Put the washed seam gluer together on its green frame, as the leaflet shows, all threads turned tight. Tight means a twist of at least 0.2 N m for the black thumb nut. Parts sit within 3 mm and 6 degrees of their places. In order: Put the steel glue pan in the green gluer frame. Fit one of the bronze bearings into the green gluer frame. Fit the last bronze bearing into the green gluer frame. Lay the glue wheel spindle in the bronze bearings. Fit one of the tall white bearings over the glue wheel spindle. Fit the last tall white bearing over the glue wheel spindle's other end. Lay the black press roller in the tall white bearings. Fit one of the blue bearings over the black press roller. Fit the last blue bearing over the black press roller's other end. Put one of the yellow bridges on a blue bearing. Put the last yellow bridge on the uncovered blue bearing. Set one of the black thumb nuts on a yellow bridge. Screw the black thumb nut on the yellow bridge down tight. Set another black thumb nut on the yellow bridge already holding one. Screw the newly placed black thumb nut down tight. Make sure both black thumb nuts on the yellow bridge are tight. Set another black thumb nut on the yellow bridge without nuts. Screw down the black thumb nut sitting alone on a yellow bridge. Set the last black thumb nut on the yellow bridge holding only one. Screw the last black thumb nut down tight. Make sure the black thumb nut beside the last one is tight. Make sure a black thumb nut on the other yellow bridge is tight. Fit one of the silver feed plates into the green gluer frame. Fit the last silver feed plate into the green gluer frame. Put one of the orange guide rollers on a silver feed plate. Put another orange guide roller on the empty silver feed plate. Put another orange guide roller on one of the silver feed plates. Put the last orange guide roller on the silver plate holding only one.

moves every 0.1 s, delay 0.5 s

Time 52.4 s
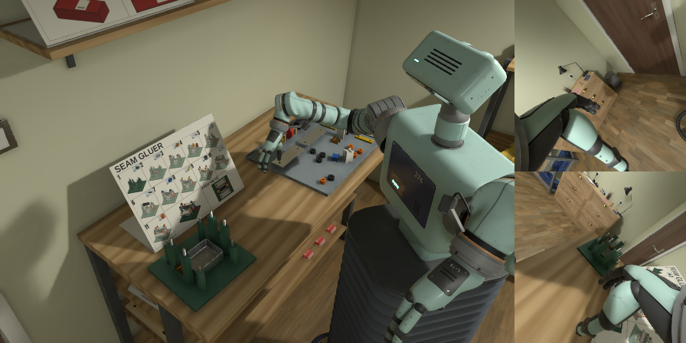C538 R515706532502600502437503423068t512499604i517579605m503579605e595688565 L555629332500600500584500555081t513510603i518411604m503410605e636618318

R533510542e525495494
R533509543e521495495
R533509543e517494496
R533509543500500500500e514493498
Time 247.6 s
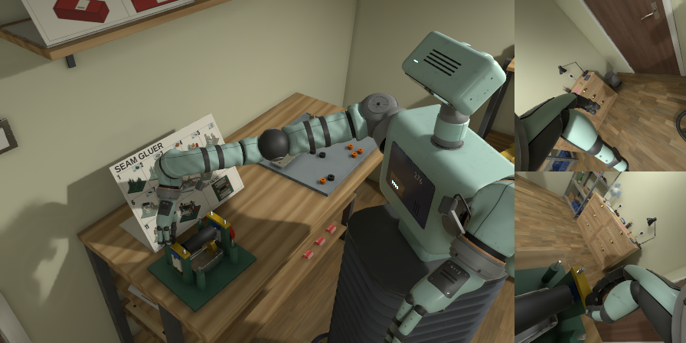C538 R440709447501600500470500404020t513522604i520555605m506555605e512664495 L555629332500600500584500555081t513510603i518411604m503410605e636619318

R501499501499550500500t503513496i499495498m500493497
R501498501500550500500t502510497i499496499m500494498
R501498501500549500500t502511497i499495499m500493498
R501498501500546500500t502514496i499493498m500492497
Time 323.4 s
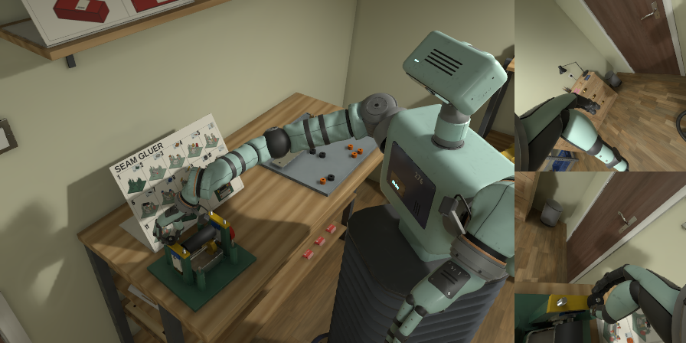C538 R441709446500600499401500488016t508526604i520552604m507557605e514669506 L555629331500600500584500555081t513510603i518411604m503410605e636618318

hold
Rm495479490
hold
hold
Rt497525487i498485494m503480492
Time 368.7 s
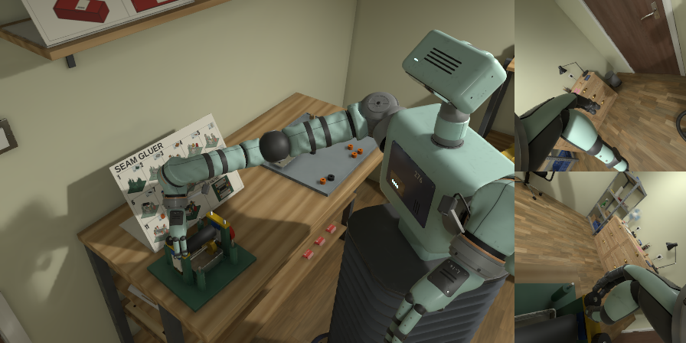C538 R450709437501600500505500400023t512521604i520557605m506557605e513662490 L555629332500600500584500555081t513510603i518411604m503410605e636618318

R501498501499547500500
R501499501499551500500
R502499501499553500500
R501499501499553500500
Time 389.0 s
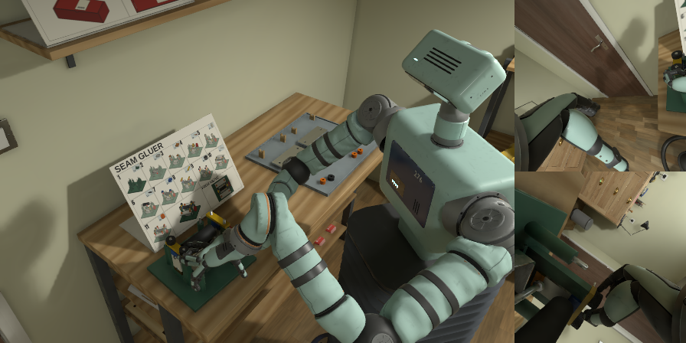C538 R452710437410524537462500407021t513515605i513563605m506536562e530694509 L481675386500600500597500523081t513510603i518411604m503410605e551668348

hold
Rt500505500i500495500
Rt500505500i500493500
Rt500505500i500493500
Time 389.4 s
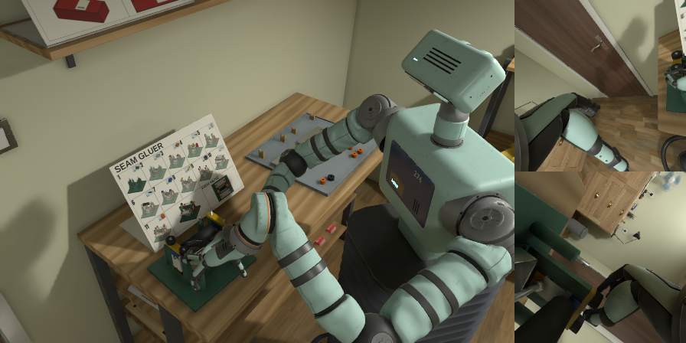C538 R451711437408524531468500405021t513515605i513563605m506536562e529693512 L481675386500600500597500523081t513510603i518411604m503410605e551668348

Rt500505500i500499500
Rt500504499i501493498
Rt502519493i504478492m500500498
Rt504532485i507466483m500500497
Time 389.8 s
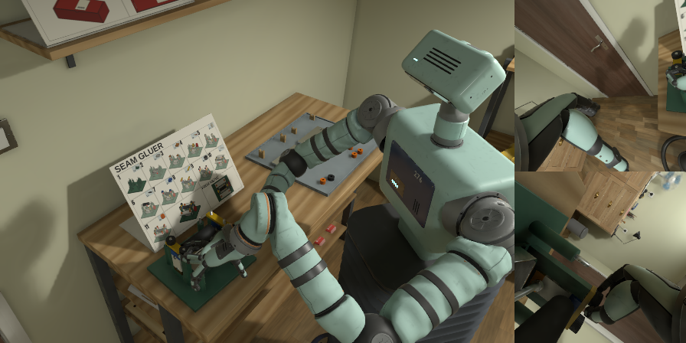C538 R451711437408524531468500405013t513521605i513558606m506536562e529693512 L481675387500600500597500523081t513510603i518411604m503410605e551668348

Rt504536481i507462478
R503498499500502500500t504536481m500500497
R503498498500507500500i508463478
R503498498500511500500m500500497
R503498497500513500500t505535481
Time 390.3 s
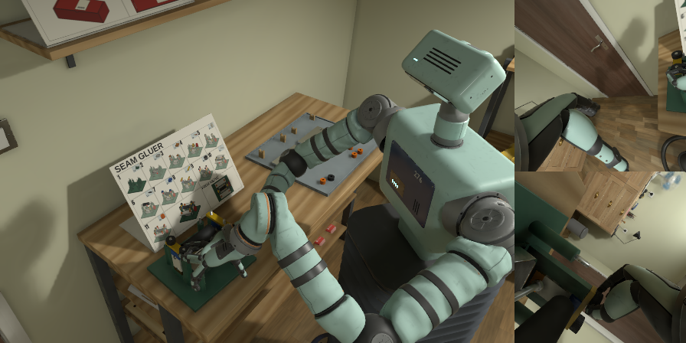C538 R451711437408524531468500405010t513523605i513556606m506536562e529693512 L481675386500600500597500523081t513510603i518411604m503410605e551668348

R502498497500513500500
R503498497500513500500m500500497
R503498497500513500500
R502498497500513501500
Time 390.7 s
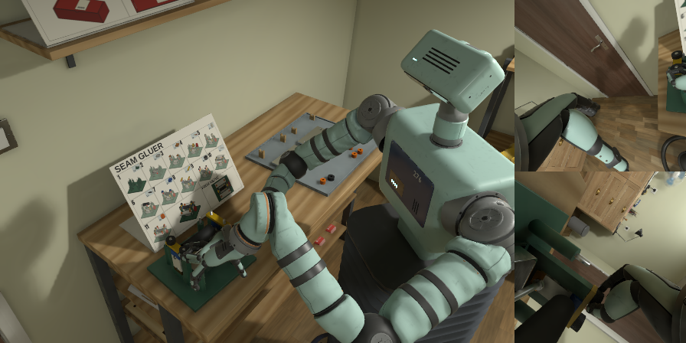C538 R451711437410524536463500407007t513525604i513555605m506536558e529694510 L480675387500600500597500523081t513510603i518411604m503410605e551668348

R502498497500514501500
R503498497500514500500i508464480m500501499
R503498497500511500500
R503498498500506500500
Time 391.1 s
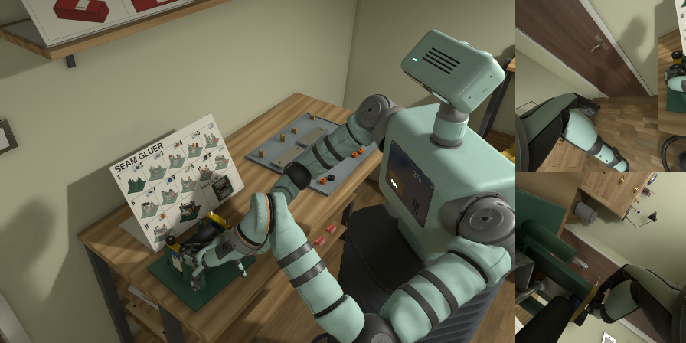C538 R451711437418525552446500416008t512525604i513554605m506536556e532697500 L480675387500600500597500523081t513510603i518411604m503410605e551668348

hold
hold
hold
R502498499
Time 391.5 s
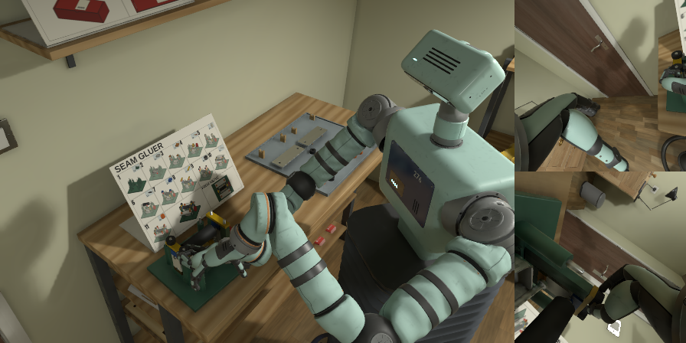C538 R451711437431524568430499429008t512524604i513554605m506537553e534697487 L481675387500600500597500523081t513510603i518411604m503410605e551668348

hold
hold
hold
Rt504524490i505474488
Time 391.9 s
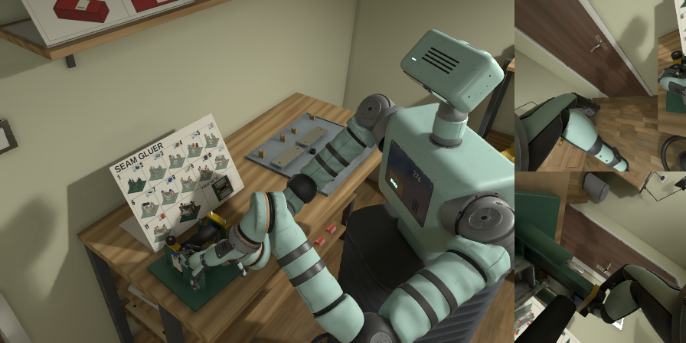C538 R450711438433524570427499431006t512526604i513553605m506537553e534697486 L480675387500600500597500523081t513510603i518411604m503410605e551668348

Rt501507498i501492498
Rt500499500i500501500
Rt500499500i500501500
Rt500500499i500501499
Rt500500499i500501499
Rt500495500i500505500m500500502
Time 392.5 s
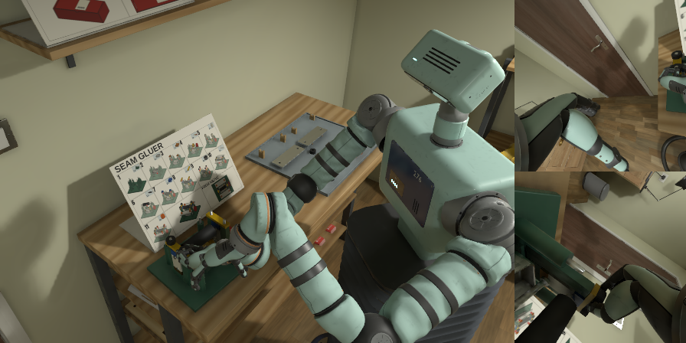C538 R450711438433524570427499431005t512527603i513553605m506537553e534697486 L481675387500600500597500523081t513510603i518411604m503410605e551668348

Rt501491500i500509500m500500505
Rt501491501i500507500
Rt501496501i500503500m500500505
Rm499500505
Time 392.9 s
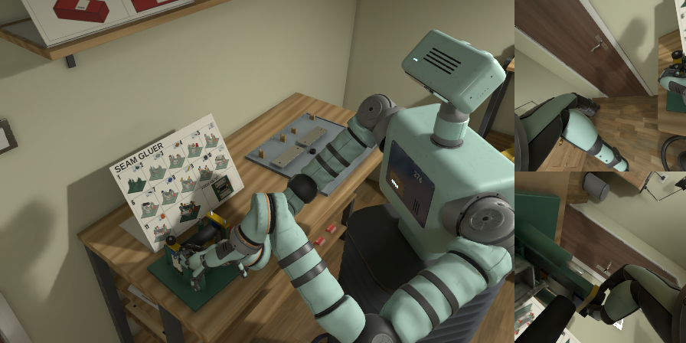C538 R450711438433524570427499431011t512523604i512556605m506537553e534697486 L481675386500600500597500523081t513510603i518411604m503410605e551668348

Ri500499500
R501498501t500501500
Rm500500501
hold
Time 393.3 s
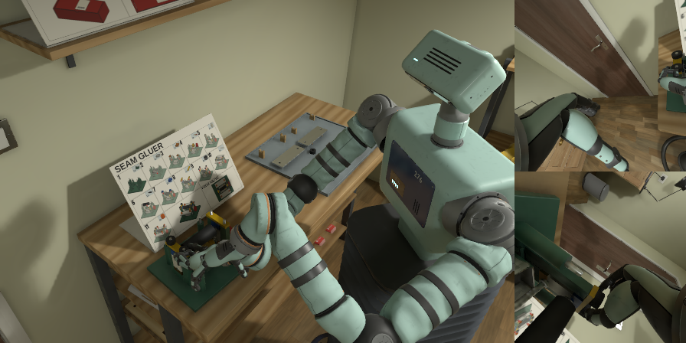C538 R451711437433524570427499431023t512515604i512564605m506537557e534697486 L481675386500600500597500523081t513510603i518411604m503410605e551668348

R501498500500498500500
R503498499500493500500
R505498499500488500500
R504498501500485500500
R503499503500484500500
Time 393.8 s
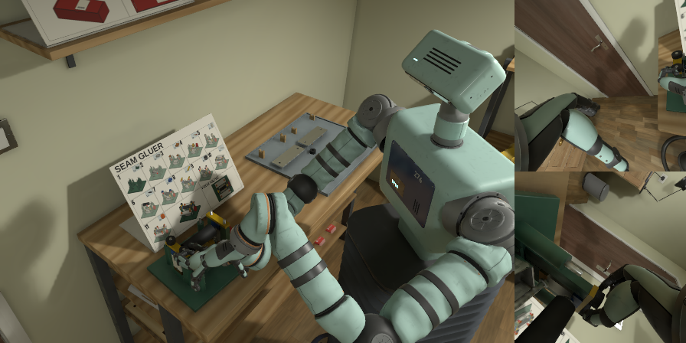C538 R451711437433524570427499431022t513515604i512564605m505537562e534697486 L481675386500600500597500523081t513510603i518411604m503410605e551668348

R502499503500484501500
R502498503500484501500
R502498503500484500500
R502499502500486500500
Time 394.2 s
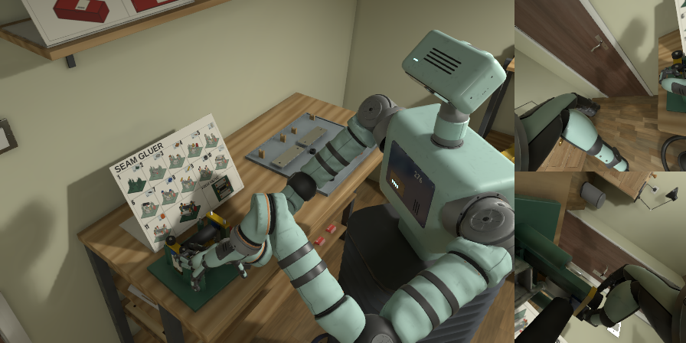C538 R451710436425524561437499422022t513515604i512563605m505537562e533698494 L481675386500600500597500523081t513510603i518411604m503410605e551668348

R501499502500492500500
R500498501500497500500
hold
Rt500503500i500497500
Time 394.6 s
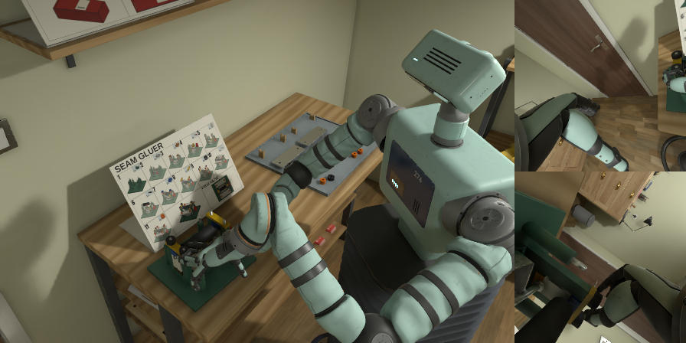C538 R452710437412524541458499409022t513515604i512563605m505537562e531696508 L481675386500600500597500523081t513510603i518411604m503410605e551668348

Rt500505500i500495500
Rt500505500
Rt500504500i500495500
Rt500504500i500495500
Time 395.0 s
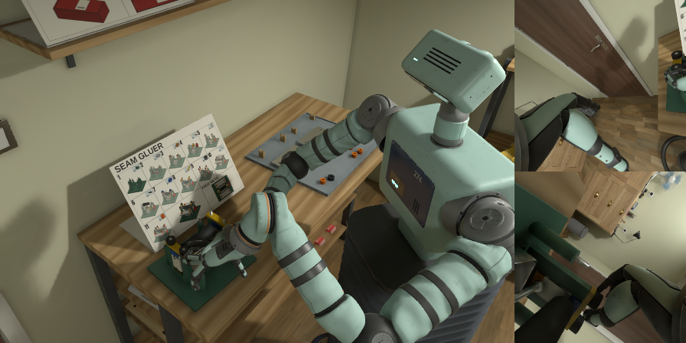C538 R452711437408524531468499405022t513515604i512563605m505537562e530694511 L481675387500600500597500523081t513510603i518411604m503410605e551668348

Rt500504500i500495500
Rt500499500i500497500
Rt501515496i502485496m500500499
Rt503529488i505472487m500500497
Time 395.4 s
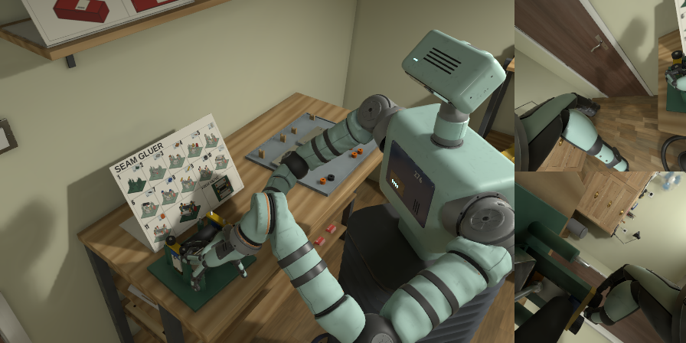C538 R452711437408524531468500405016t513520605i513559605m505537562e530694511 L481675386500600500597500523081t513510603i518411604m503410605e551668348

Rt505538481i507465480
R502498501500501500500m500500497
R502498500500506500500t505537481i507465480m500500497
R501499499500511500500e502505481
R501499498500513500500m500500497
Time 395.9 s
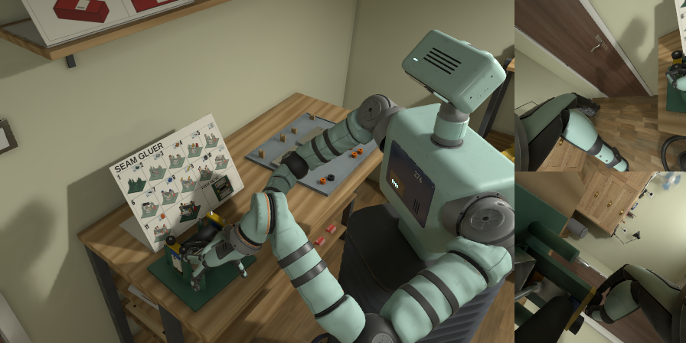C538 R452711437408524531468500405011t513522604i513555605m505537561e530694511 L481675386500600500597500523081t513510603i518411604m503410605e551668348

R501498499500513500500
R501498499500513500500
R501498499500513500500m500500498
R501498499500513500500
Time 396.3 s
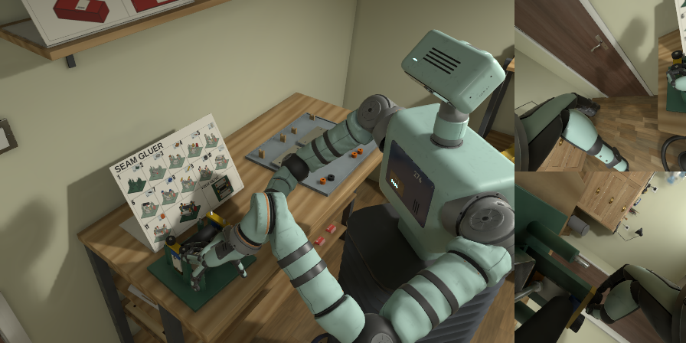C538 R451711437410524537462499407009t513524604i513554605m505537557e531695510 L481675386500600500597500523081t513510603i518411604m503410605e551668348

R501498499500514500500
R501498499500514500500
R501498500500512500500
R501498500500508500500
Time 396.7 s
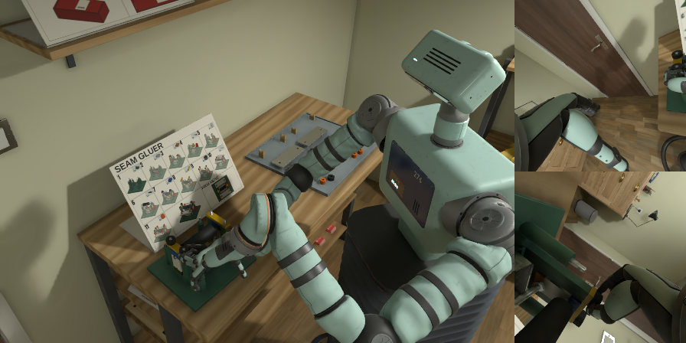C538 R451711436420524555443500418010t512523604i513554605m505537555e533698497 L481675386500600500597500523081t513510603i518411604m503410605e551668348

R502498501
hold
hold
R503498498500505500500
